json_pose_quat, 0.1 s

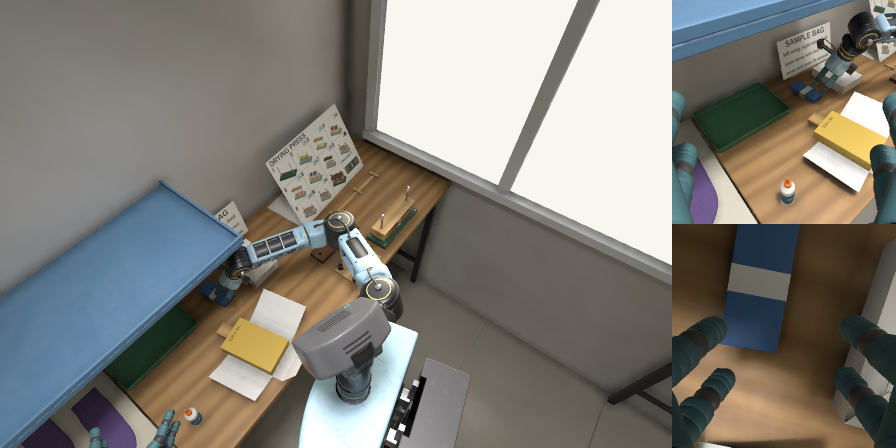R 580 -230 72, 39 -3 -92, 7 -100 6, 66, tips 19 -41 131, 19 41 131, -19 41 131, -19 -41 131. L 394 238 403, 58 -75 -33, -79 -61 -1, 112, tips 19 66 131, 19 -66 131, -19 -66 131, -19 66 131. Base. Camera -26 231 1231, 26 -56 -78, -91 -41 -1
{"right": {"position": [0.580, -0.230, 0.072], "rotation": [0.021, 0.979, 0.041, 0.197], "gripper": 0.066, "thumb": [0.019, -0.041, 0.131], "index": [0.019, 0.041, 0.131], "middle": [-0.019, 0.041, 0.131], "ring": [-0.019, -0.041, 0.131]}, "left": {"position": [0.394, 0.238, 0.403], "rotation": [0.252, 0.729, -0.364, 0.523], "gripper": 0.112, "thumb": [0.019, 0.066, 0.131], "index": [0.019, -0.066, 0.131], "middle": [-0.019, -0.066, 0.131], "ring": [-0.019, 0.066, 0.131]}, "base": [0.000, 0.000, 0.000]}

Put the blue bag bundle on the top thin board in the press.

{"right": {"position": [0.617, -0.208, 0.050], "rotation": [0.013, 0.984, -0.045, 0.174]}, "left": {"rotation": [0.253, 0.728, -0.364, 0.523]}}
